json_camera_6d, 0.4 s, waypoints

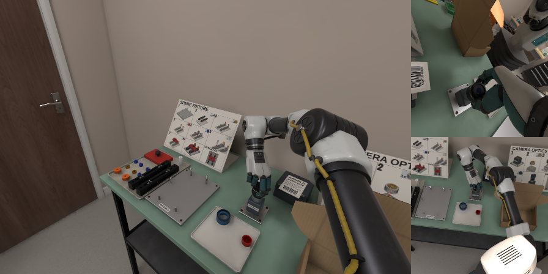R 189 181 642, -3 89 45, 7 45 -89, 38, tips 14 20 124, 24 74 125, 6 73 125, -10 42 56, -22 42 51. Base. Camera 1418, 4 -89 -45
{"arm": {"position": [0.189, 0.181, 0.642], "rotation": [0.997, -0.006, 0.075, 0.069, 0.451, -0.890], "gripper": 0.038, "thumb": [0.014, 0.020, 0.124], "index": [0.024, 0.074, 0.125], "middle": [0.006, 0.073, 0.125], "ring": [-0.010, 0.042, 0.056], "little": [-0.022, 0.042, 0.051]}, "base": [0.000, 0.000, 0.000]}

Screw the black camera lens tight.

{"arm": {"position": [0.192, 0.181, 0.641], "rotation": [0.646, 0.364, -0.671, -0.762, 0.263, -0.592], "gripper": 0.024, "thumb": [0.019, 0.047, 0.117], "index": [0.023, 0.060, 0.123], "middle": [0.006, 0.061, 0.121], "ring": [-0.010, 0.043, 0.055], "little": [-0.021, 0.042, 0.050]}, "base": [0.000, 0.000, -0.001]}
